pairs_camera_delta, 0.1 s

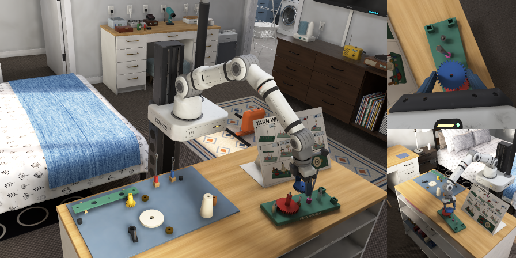R 432 227 1424, 17 84 52, 24 47 -85, 73. Base. Camera 1811, 8 -88 -47

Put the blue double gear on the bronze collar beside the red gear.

position x=+0 y=+11 z=+7 rotation rx=-0.1 ry=+0.2 rz=-0.5 grip=-10 | base forward=+0 left=+0 turn_left=+0.0
